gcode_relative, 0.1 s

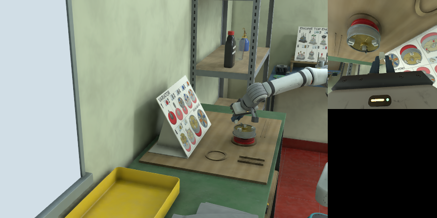R 546 323 142, 52 -40 -76, 60 80 0, 16. Base. Camera -25 1949 799, 48 -81 -34, -86 -51 0

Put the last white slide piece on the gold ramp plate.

G91 G1 X-2.4 Y-21.3 Z-1.8 A-0.5 B-0.9 C-3.4 S10.1
